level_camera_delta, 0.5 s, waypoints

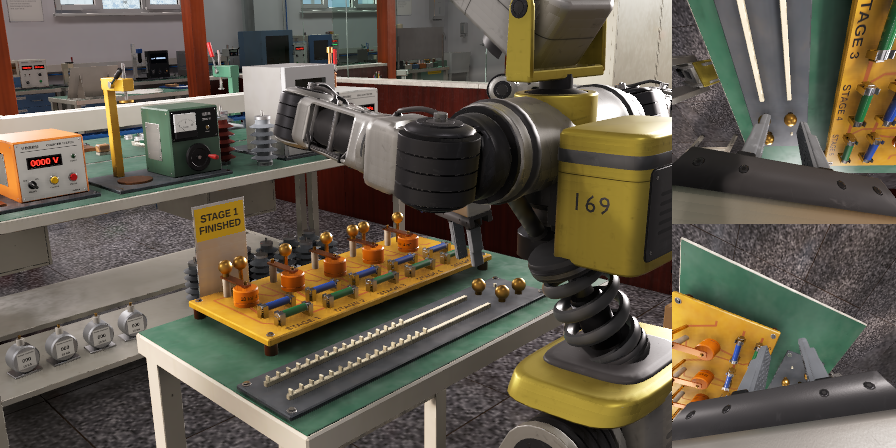R 328 332 1415, -1 100 -5, 98 0 -20, 40. L 225 396 1197, 17 98 8, -41 0 91, 38. Base. Camera 483, -1 27 96, 100 3 0

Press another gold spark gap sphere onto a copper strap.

R564503502505483499500 L559531493503465494500 B500500500
